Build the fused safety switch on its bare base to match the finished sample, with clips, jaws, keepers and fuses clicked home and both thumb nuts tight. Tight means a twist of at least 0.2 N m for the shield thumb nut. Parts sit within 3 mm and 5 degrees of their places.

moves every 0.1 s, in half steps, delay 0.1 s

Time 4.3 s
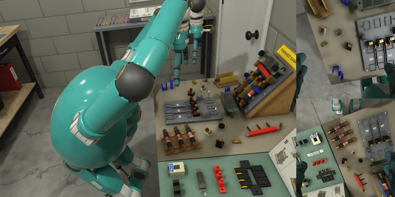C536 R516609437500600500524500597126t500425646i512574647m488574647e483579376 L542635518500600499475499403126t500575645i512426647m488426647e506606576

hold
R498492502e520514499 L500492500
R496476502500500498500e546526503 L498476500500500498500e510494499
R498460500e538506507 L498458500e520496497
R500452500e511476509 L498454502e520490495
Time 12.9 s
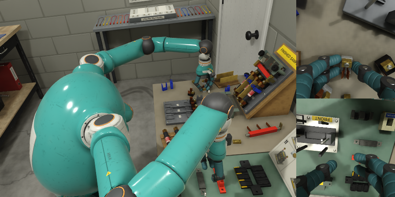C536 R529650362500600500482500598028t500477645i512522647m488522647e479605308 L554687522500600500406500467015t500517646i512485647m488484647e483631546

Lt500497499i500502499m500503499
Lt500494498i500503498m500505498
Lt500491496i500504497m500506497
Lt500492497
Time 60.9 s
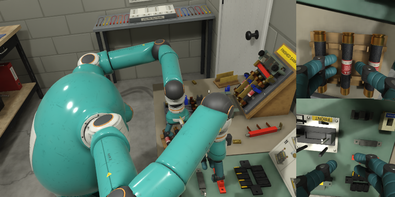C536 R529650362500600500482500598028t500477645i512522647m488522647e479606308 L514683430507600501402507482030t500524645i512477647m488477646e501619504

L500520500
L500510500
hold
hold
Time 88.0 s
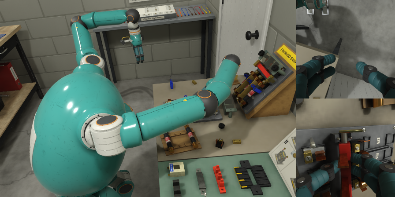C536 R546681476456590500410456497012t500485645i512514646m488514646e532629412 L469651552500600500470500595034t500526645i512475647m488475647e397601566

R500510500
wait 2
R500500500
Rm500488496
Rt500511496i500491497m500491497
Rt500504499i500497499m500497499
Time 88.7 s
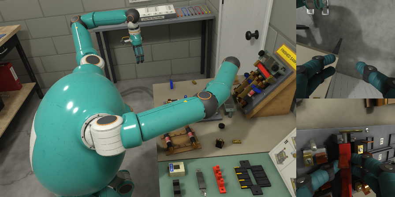C536 R546682476456590500410456497012t500485645i512515646m488514646e532631412 L469651552500600500470500595034t500526645i512475647m488475647e396601566

Rt500499500i500501500m500501500
Rt500498500i500502500m500502500
R500502500t500497500i500503500m500503500
Rt500497500i500503500m500503500
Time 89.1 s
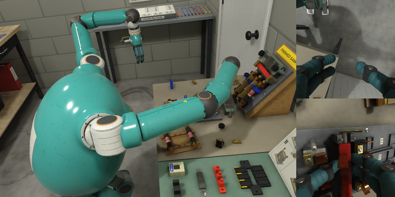C536 R546682476456590500410456497015t500483645i512516646m488516647e532631412 L469651552500600500470500595034t500526645i512475647m488475647e396601566

hold
Rm500502500
Rt500499500i500501500m500502500
Rt500499500i500501500
Rt500499500i500501500
Rt500499500i500501500
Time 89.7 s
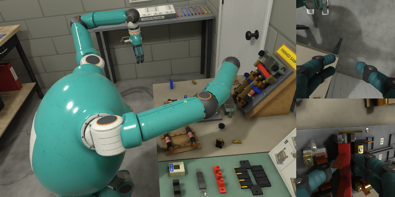C536 R546683476456590500410456497024t500479645i512520646m488520647e532631412 L469651552500600500470500595034t500526645i512475647m488475647e396601566

hold
R500498500500500497500t500498500i500502500m500502500
R502488501498500486500
R505478504497500473500t500496500i500504500m500504500
R508472506498500462500
R511472508501500454500t500496500i500504500m500504500
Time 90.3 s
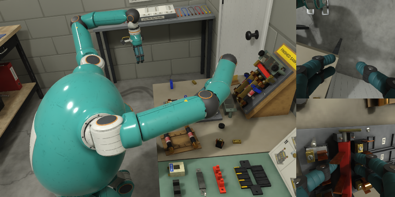C536 R546680476465594499406465497028t500477645i512522646m488522647e533628410 L469651552500600500470500595034t500526645i512475647m488475647e396601566

R516478512502500457500
R519488511500500466500
R517496507501500478500e498478499
R518500503502500487500e500488497
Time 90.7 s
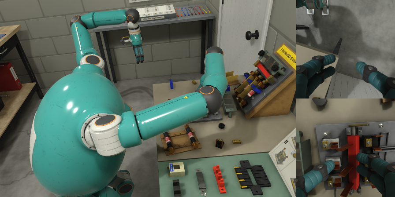C536 R550676478492600500400492497035t500473645i512525646m488526647e534621406 L469651552500600500470500595034t500526645i512475647m488475647e396601566

R517504500 L500500500
R516508499
R514508501498500499500
R512508501
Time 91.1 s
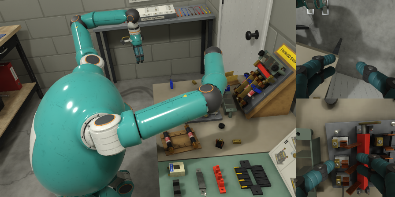C536 R554677479501600500400501497036t500473645i512526646m488526647e534620406 L469651552500600500470500595034t500526645i512475647m488475647e396601566

R510508500
R507510500
R506510499
R504508501
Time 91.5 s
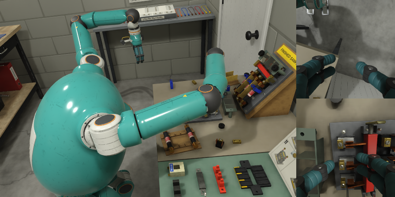C536 R556678479501600500400501497036t500473645i512526646m488526647e534621407 L469651552500600500470500595034t500526645i512475647m488475647e396601566

hold
hold
hold
R500494500
R500486497t500498500i500502500m500502500 L503500500
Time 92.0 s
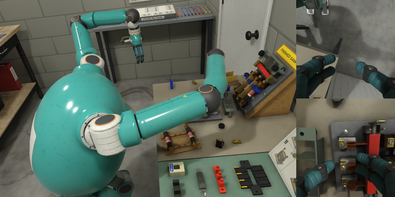C536 R557680479501600500400501497036t500473645i512526646m488526647e533622408 L469651552500600500470500595034t500526645i512475647m488475647e396601566

R498474489500502500500 L520504492
R495464476502508501500 L542510486
R489452447502518501500 L573526474
R483446418500526500500e513464411 L597542464
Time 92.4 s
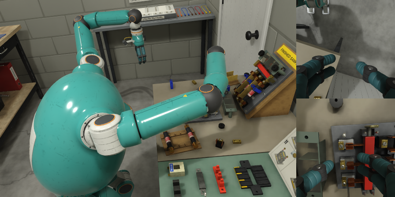C536 R556674476501600500400501499039t500471645i512528646m488528647e534619404 L474652551500600500469500595034t500526645i512475647m488475647e402602569

R476444396500532500500e509460393 L609554458e631540521
R473448384499536502500e500464384 L612556458e630540508
R472450378499538502500e491468380 L611558459e624540496
R470458377500540503500e480474377 L600560464
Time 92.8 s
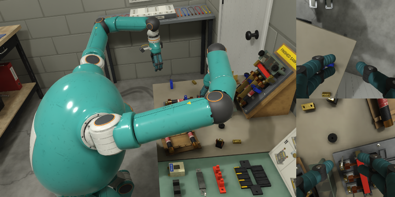C536 R552663456502600500402502522040t500471645i512528646m488528647e536611382 L496662543500600500470500595034t500526645i512475647m488475647e428610573

R470458377500540503500 L574548472
R470460377499540502500 L547534482
R469464376499540502500 L521520491
R469466376499540502500
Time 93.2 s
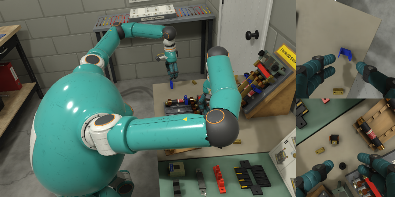C536 R546654429501600501413501549040t500471645i512528646m488528647e530606356 L513673537500600500469500595034t500526645i512475647m488475647e447617570

R469470372498540503500
R471472373499540502500e416482397
R470474374499540502500
R470478374499540502500
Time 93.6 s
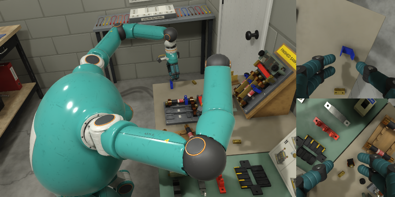C536 R539647402501600500431500573040t500471645i512528646m488528647e515603332 L514674537500600500469500595034t500526645i512475647m488475647e447618570

R469484372499542502500
R470490374499540502500
R474500390500536500500
R479514410500528500500
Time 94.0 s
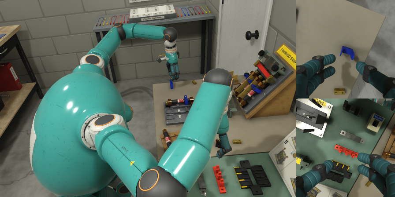C536 R533644375500600500457500590040t500471645i512528646m488528647e492603314 L514673537500600500469500595034t500526645i512475647m488475647e447618570

R485530445499518502500
R495536476
R501524496
R500510500
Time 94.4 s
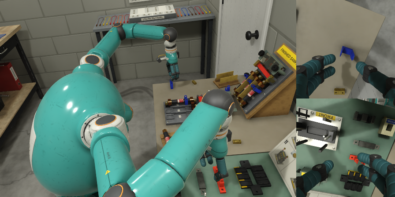C536 R530649362500600501470499595040t500471645i512528646m488528647e478604309 L514673537500600500469500595034t500526645i512475647m488475647e447618570

hold
L500500500
L500502500
L502510501500498500500
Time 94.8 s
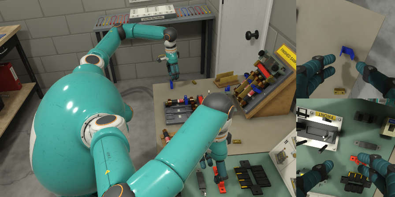C536 R530650361500600500470500595040t500471645i512528646m488528647e478604309 L514673537500600500469500595034t500526645i512475647m488475647e447618570

L499522502
L499530502
L500532500
L500526500
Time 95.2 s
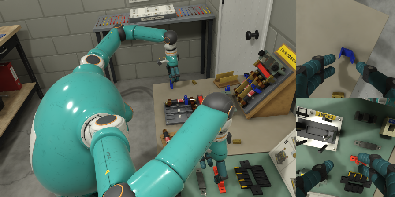C536 R530650362500600500470500595040t500471645i512528646m488528647e478604309 L514678537500600500469500595034t500526645i512475647m488475647e447619571

L500516500
hold
hold
Lt500496500i500505500m500504500
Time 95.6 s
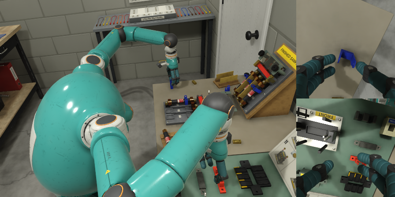C536 R530650362500600500470500595040t500471645i512528646m488528647e478604309 L514681537500600500469500595034t500526645i512475647m488475647e447621571

Lt500495500i500506500m500505500
Lt500495500i500506500m500505500
Lt500495500i500505500m500505500
Lt500498499i500502499m500501499
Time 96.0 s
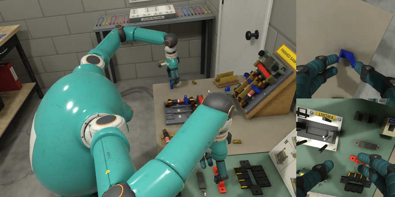C536 R530650362500600500470500595040t500471645i512528646m488528647e478604309 L514681537500600500469500595025t500522646i512480647m488479647e447621571

Lt500496498i500505498m500503499
Lt500496498
Lt500495498i500506498m500503499
Lt500495499
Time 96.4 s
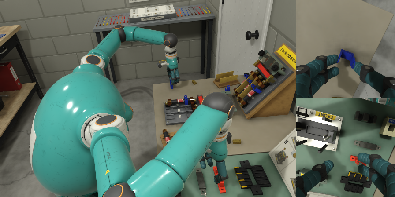C536 R530650362500600500470500595040t500471645i512528646m488528647e478604309 L514681537500600500469500595022t500520645i512480647m488482646e447621571

Lt500496499m500501500
hold
L501498498
L502484494
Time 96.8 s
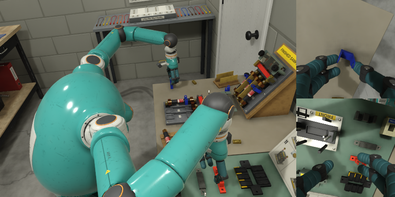C536 R530650362500600500470500595040t500471645i512528646m488528647e478604309 L514681537500600500469500595021t500520645i512480647m488484646e447621571

L503466485
L511450461499498502500
L519440432
L526442410
